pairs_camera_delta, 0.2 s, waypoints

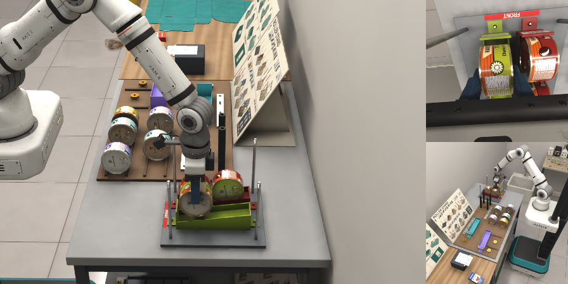R -43 126 1537, -1 84 54, 1 -54 84, 43. Base. Camera 1044, 1 -84 -54

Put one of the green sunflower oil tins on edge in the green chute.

position x=+0 y=+2 z=+2 rotation rx=+0.0 ry=-0.3 rz=-0.5 grip=-7 | base forward=+0 left=+0 turn_left=+0.0
